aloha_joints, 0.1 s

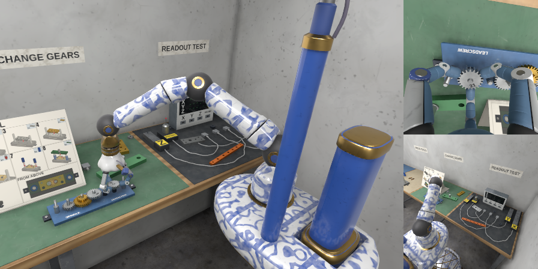R joints -22 58 41 76 -40 61 1, 462 399 35, 0 0 -100, 39 92 0, 38, tips 0 -28 132, 23 13 131, -23 13 131. Torso joints 583. Base. Camera -373 702 704, 68 -58 -45, -62 -78 7
[-0.377, 1.008, 0.712, 1.323, -0.692, 1.057, 0.024, 0.27, 0.000, -0.028, 0.132, 0.023, 0.013, 0.131, -0.023, 0.013, 0.131, 0.583, 0.000, 0.000, 0.000]

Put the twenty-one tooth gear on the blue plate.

[-0.381, 1.020, 0.703, 1.327, -0.697, 1.039, 0.028, 0.16, 0.000, -0.014, 0.124, 0.004, 0.002, 0.120, -0.005, 0.002, 0.119, 0.584, 0.000, 0.000, 0.000]
